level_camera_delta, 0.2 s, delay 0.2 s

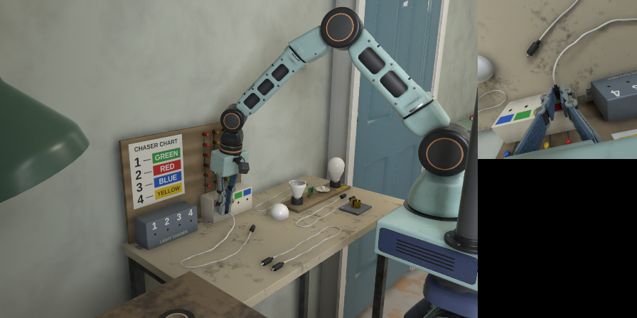R -48 468 1126, -12 98 13, -71 1 -70, 12. Base. Camera 523, 0 27 96, 100 1 0

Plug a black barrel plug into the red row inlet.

R490500511501500502488 B500500500
